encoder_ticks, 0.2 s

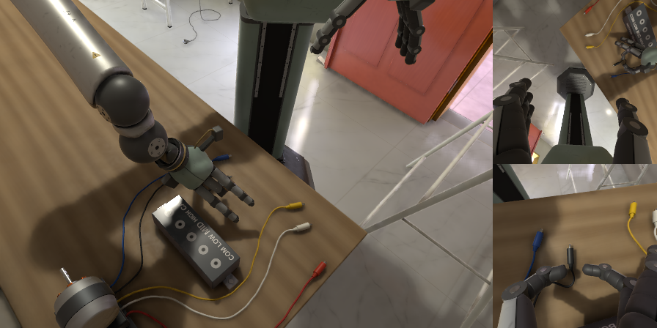R joints 92 56 -112 104 -55 28 107, 448 -191 29, -23 53 -82, 85 52 10, 21, tips 0 -20 129, 23 103 129, 0 18 131, -23 103 129. L joints 145 18 -108 112 -71 48 -86, 409 43 346, 0 0 -100, 0 -100 0, 126, tips 0 76 145, 23 -74 147, 0 -74 147, -23 -74 147. Torso joints 685. Base. Camera 878 -200 634, -61 10 -78, 7 100 7
3093,2683,774,3226,1426,2369,3262,21,0,-20,129,23,103,129,0,18,131,-23,103,129,3694,2258,824,3322,1245,2594,1068,126,0,76,145,23,-74,147,0,-74,147,-23,-74,147,685,0,0,2048

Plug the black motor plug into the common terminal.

3069,2676,774,3221,1444,2353,3262,21,0,-20,129,23,103,129,0,19,131,-23,103,129,3694,2258,824,3322,1245,2595,1068,126,0,76,145,23,-74,147,0,-74,147,-23,-74,147,685,0,0,2048
